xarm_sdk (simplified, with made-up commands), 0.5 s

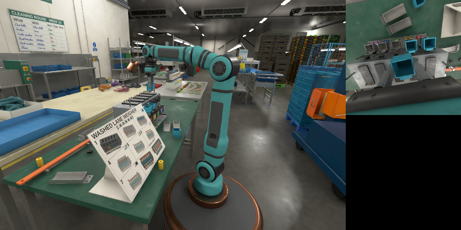R 493 308 324, -1 0 -100, -92 39 1, 49. Base. Camera -708 437 531, 91 -23 -34, -24 -97 2
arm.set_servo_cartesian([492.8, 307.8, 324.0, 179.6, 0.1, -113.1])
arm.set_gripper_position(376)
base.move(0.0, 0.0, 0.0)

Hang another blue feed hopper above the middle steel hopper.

arm.set_servo_cartesian([515.0, 265.1, 225.6, 180.1, -0.4, -118.4])
arm.set_gripper_position(301)
base.move(0.0, -0.1, 0.0)
